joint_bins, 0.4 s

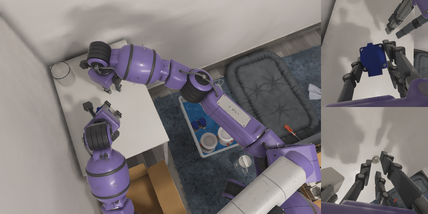R joints 136 56 -58 44 -101 108 26, 837 -251 80, 5 2 -100, -15 -99 -3, 16. L joints 124 31 -31 74 62 -95 -144, 791 -134 109, 33 -45 -83, -42 -86 30, 51. Torso joints 110. Camera 455 74 1062, 16 -31 -94, -92 -38 -3

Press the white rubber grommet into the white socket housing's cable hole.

123 172 139 207 156 117 187 17 125 127 143 129 130 126 178 73 129
